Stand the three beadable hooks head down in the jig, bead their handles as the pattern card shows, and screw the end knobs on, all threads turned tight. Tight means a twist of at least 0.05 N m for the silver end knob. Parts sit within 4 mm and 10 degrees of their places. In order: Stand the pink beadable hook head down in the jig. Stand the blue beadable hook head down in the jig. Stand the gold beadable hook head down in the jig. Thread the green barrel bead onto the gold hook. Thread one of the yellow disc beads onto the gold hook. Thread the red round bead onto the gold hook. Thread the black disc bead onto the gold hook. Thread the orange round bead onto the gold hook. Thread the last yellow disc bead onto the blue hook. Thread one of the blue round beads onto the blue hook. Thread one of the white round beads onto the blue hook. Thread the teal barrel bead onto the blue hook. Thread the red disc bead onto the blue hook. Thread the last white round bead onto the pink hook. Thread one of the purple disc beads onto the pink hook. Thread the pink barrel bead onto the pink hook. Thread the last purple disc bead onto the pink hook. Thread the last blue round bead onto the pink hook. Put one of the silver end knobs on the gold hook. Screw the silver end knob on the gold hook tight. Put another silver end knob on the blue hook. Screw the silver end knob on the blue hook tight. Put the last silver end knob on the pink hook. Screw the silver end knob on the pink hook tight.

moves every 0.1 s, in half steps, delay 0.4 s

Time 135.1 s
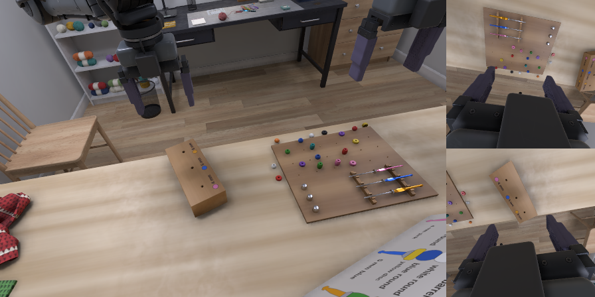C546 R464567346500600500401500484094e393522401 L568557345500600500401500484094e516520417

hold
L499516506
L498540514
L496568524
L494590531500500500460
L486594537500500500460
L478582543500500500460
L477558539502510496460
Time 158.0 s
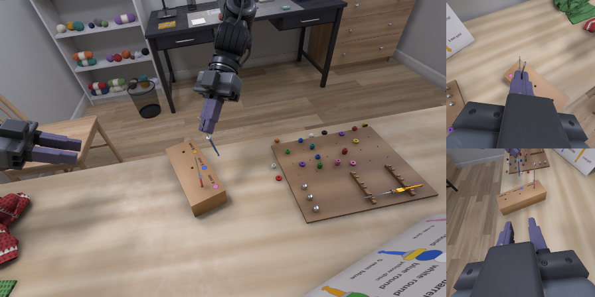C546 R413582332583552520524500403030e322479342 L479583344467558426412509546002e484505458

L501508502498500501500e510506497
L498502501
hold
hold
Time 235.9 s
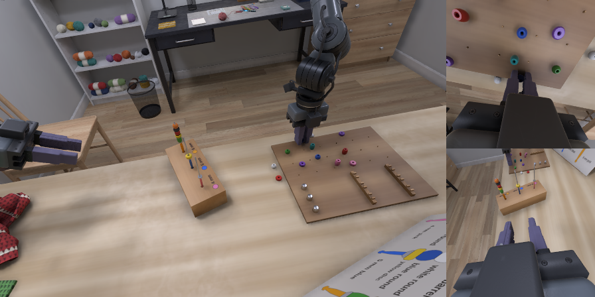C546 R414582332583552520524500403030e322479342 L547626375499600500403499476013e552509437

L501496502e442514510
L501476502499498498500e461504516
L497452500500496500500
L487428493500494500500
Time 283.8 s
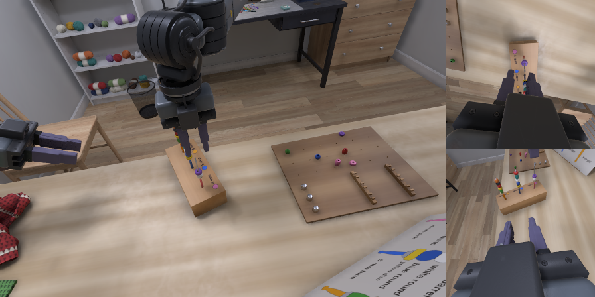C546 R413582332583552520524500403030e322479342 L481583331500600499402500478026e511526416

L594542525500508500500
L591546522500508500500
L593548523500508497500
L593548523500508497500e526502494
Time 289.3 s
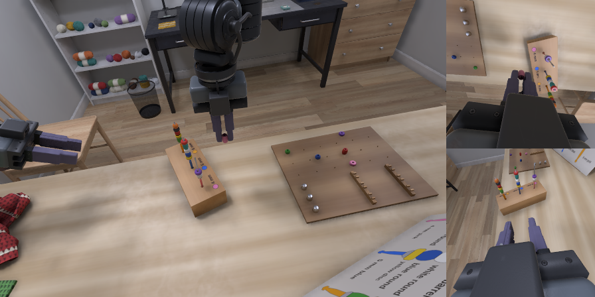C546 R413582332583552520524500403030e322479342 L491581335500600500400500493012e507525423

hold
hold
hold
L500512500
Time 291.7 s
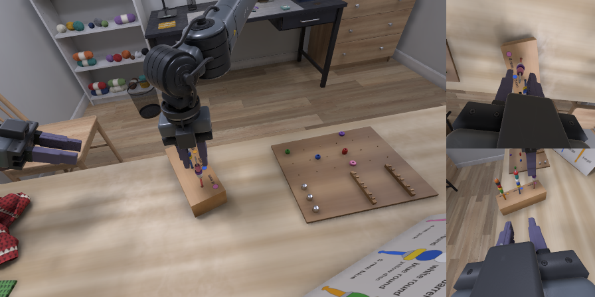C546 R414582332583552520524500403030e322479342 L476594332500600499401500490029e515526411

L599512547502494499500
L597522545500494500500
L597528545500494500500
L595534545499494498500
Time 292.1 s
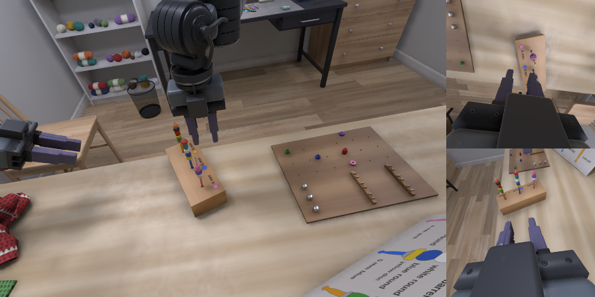C546 R413582332583552520524500403030e322479342 L486582337500600500401500488029e509525421

L593538543500494497500
L593540543502494499500e498494514
L592540542500494500500
L592540542500494500500
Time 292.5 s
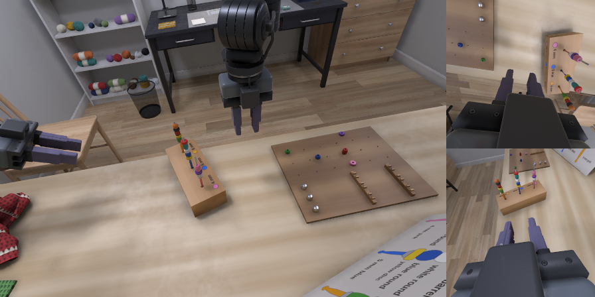C546 R413582332583552520524500403030e322479342 L508587347499600500401499483029e507522434

L592540545500494500500
L593540543499494498500
L593540543500494497500
L595540542502492499500
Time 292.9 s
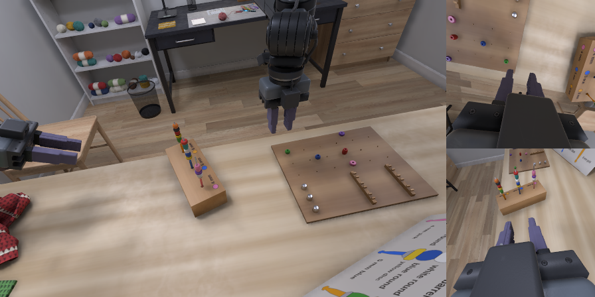C546 R414582332583552520524500403030e322479342 L528596357499600500402499478029e506521438

L592540542500494500500
L592538542500494500500
L592538545502494499500
L588538540499494498500
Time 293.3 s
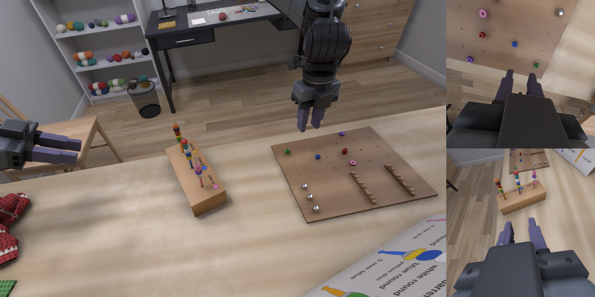C546 R414582332583552520524500403030e322479342 L549605366500600500403500474029e509521438

L571530535499496498500
L550520524
L524510511500498500500
L508504504
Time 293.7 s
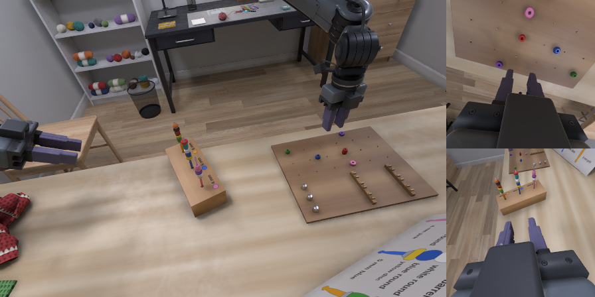C546 R413582332583552520524500403030e322479342 L569614376500600500405500469029e519521435

hold
hold
L499516498502500499500
L498532497
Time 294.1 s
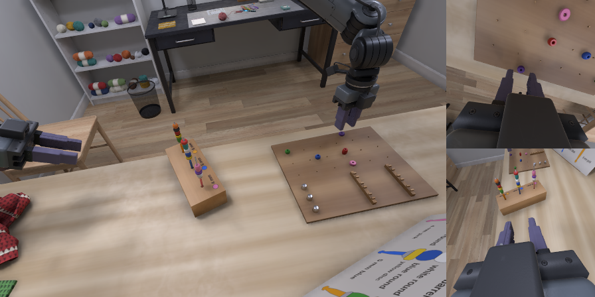C546 R414582332583552520524500403030e322479342 L579618380499600500405499468029e526520434

L498536497
L499530498
L501518502
hold
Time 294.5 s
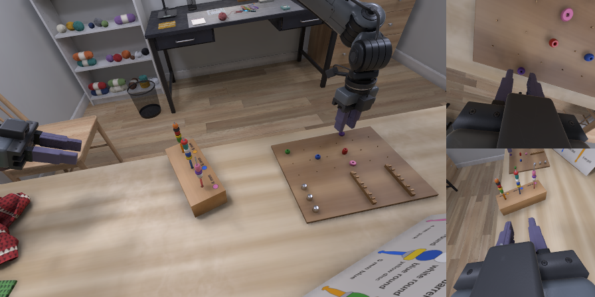C546 R413582332583552520524500403030e322479342 L579620380500600500405500467029e527520434

hold
L500500500500500500471
hold
hold
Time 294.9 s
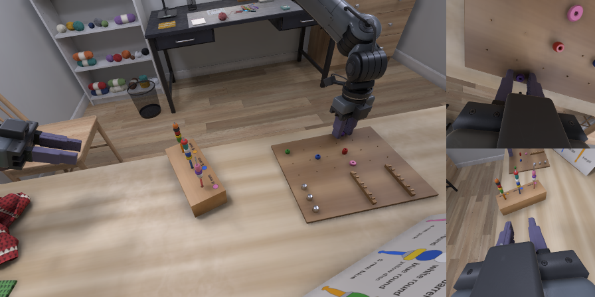C546 R413582332583552520524500403030e322479342 L579626380500600500405500467029e529520432

L499500498
hold
L500500500
hold
hold
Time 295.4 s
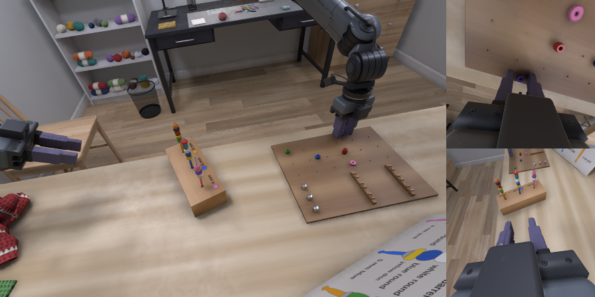C546 R413582332583552520524500403030e322479342 L579626380500600500405500467028e530520432

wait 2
L500474500
L496446498500498500500
L481426492500496500500
L463416483500492500500
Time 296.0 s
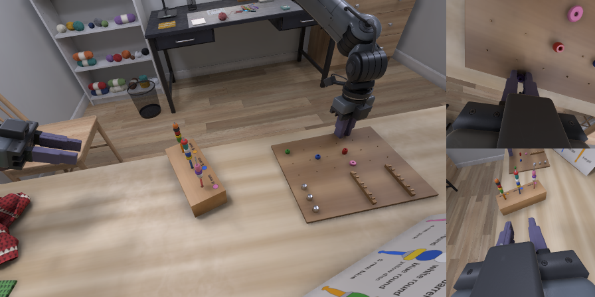C546 R413582332583552520524500403030e322479342 L579626380500600500405500467015e529520432

L439428472500490500500
L420448464501492502500
L410460457501492502500
L407466454500492500500
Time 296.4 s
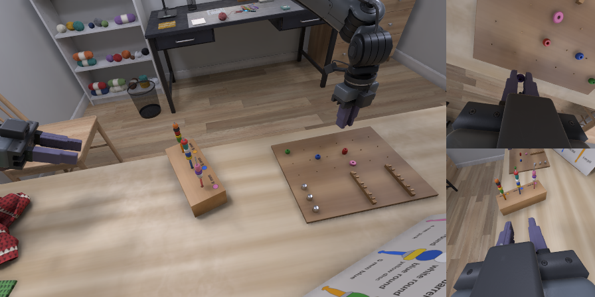C546 R414582332583552520524500403030e322479342 L576613378501600500406501465015e524521434

L404470454498492501500
L407470454498490501500
L407468454501490502500
L407468454501492502500
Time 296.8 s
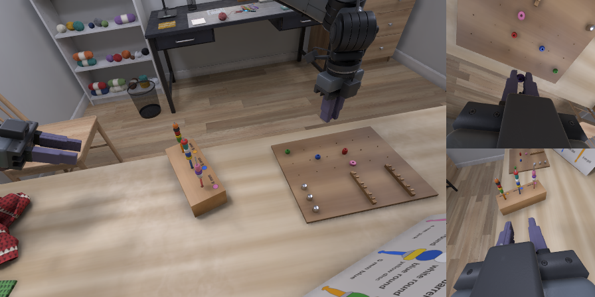C546 R413582332583552520524500403030e322479342 L559601370501600500409501459015e509522434

L407468454498492501500
L408468455500492500500
L408468455500492500500
L407470454498492501500
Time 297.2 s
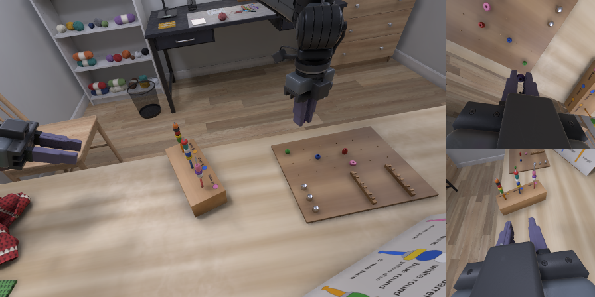C546 R414582332583552520524500403030e322479342 L538594360500600501412501453015e501521436

L407470454498492501500
L407472454500492500500
L406480452501492502500
L404488454500492503500
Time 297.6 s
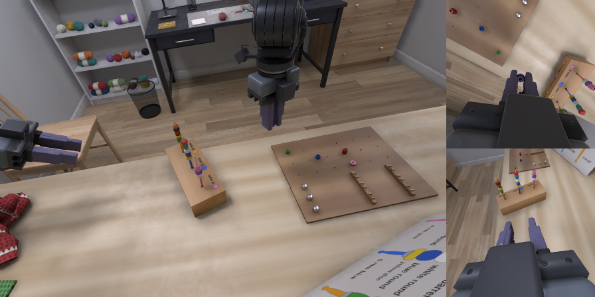C546 R414582332583552520524500403030e322479342 L517587350501600500415501447015e504521437

L404496454498492501500
L408504455500492500500
L427508463500494500500
L447506475500496503500
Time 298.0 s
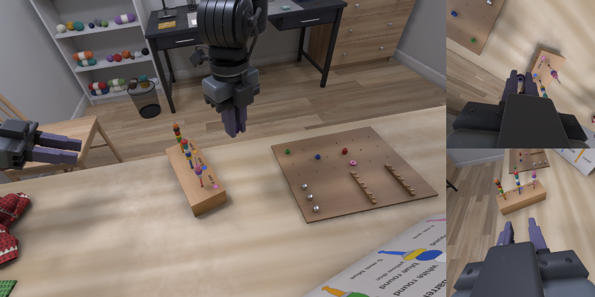C546 R414582332583552520524500403030e322479342 L497582340501600500419501442015e509524429

L474504487
hold
L500500500
hold
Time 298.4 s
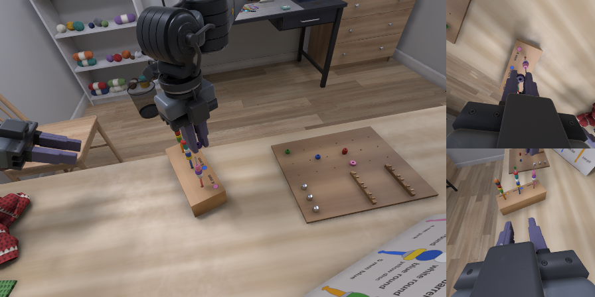C546 R413582332583552520524500403030e322479342 L479583331501600500422501438015e511526415

L500502500
L503514500
L503526500
L501530502
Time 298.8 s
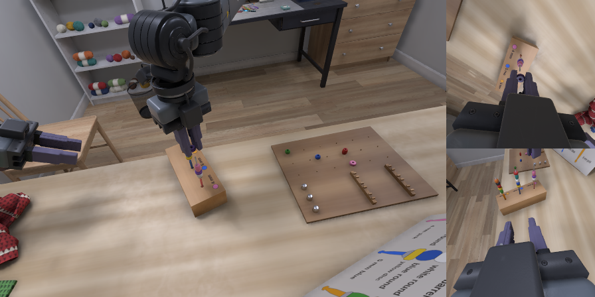C546 R414582332583552520524500403030e322479342 L476583330500600500422500437015e509526413

L500530500
L498536501
L497538500500500500512
L497524500
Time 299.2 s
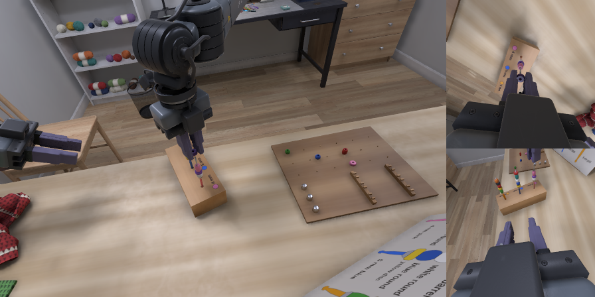C546 R414582332583552520524500403030e322479342 L477587330500600500422500437015e510526413

hold
hold
L500500500
hold
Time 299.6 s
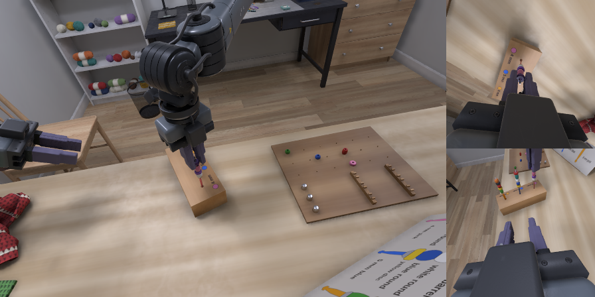C546 R413582332583552520524500403030e322479342 L477595330500600501422500437015e512526411

hold
hold
hold
L500476500
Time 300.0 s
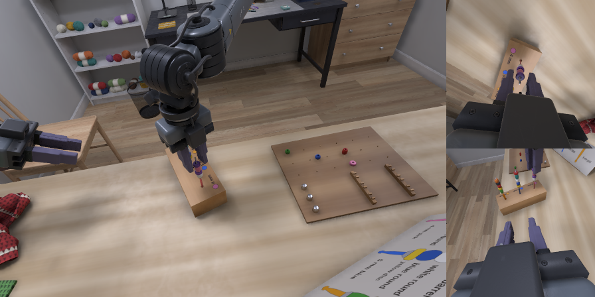C546 R413582332583552520524500403030e322479342 L476595330500600500422500437027e513526411

L503450500500498500500
L522442508500494500500
L549448517500488500500e487498538
L575470527500484500500e493496549
L592496532502482499500e498492552
L596518534502480499500e502492547
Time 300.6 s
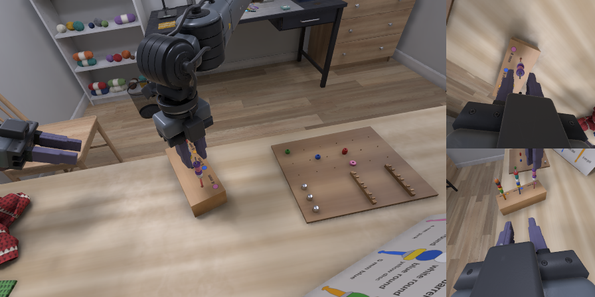C546 R413582332583552520524500403030e322479342 L476589330500600500422500437027e511526412

L592530532499482498500e502492542
L590540533499482498500e502492534
L588546530500482500500e501492527
L585550530500482500500
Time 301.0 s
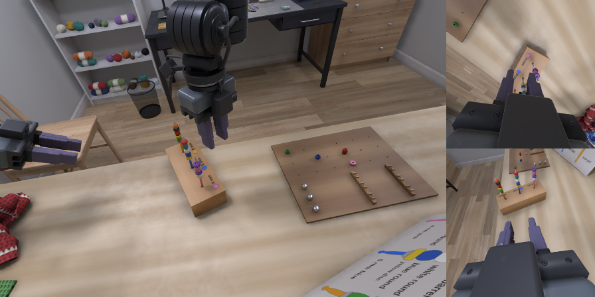C546 R413582332583552520524500403030e322479342 L492582335500600500430500429027e509525423

L584552528502482499500
L584552528500482497500
L584550528499480498500
L585552530500480500500
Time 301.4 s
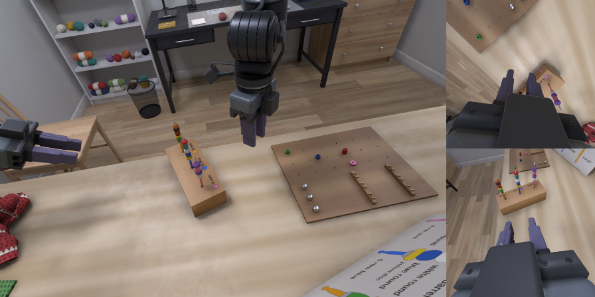C546 R414582332583552520524500403030e322479342 L512591342500600500441499419027e509523430

L584552528500482500500
L582550526499482498500
L579548529499484498500
L564538523500488500500e527504489
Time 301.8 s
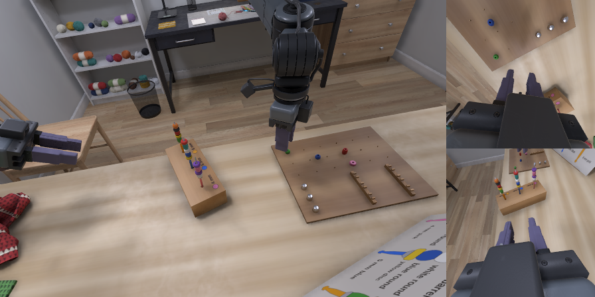C546 R414582332583552520524500403030e322479342 L530602349500600500453500412027e509523432

L544526514500492500500e525502490
L523514507e512500496
hold
hold
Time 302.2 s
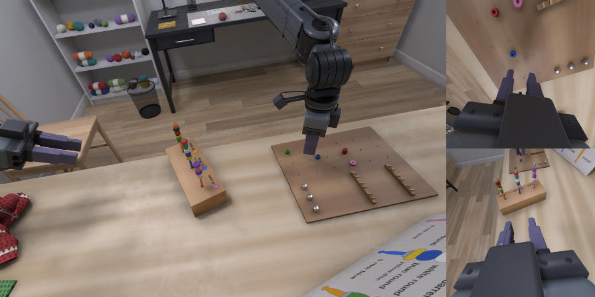C546 R413582332583552520524500403030e322479342 L548614355500600500466500406027e512524428

hold
L500516503
L501532502
L500536500
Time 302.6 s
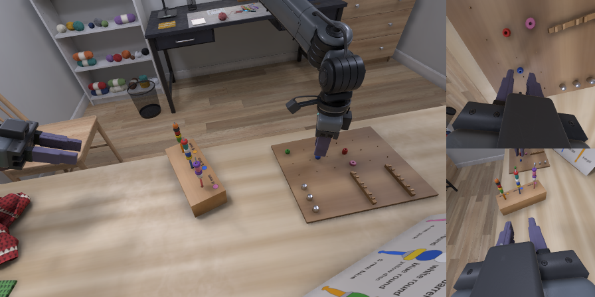C546 R413582332583552520524500403030e322479342 L555618357500600500469500405027e515524427

L500530500
L500518500
hold
hold
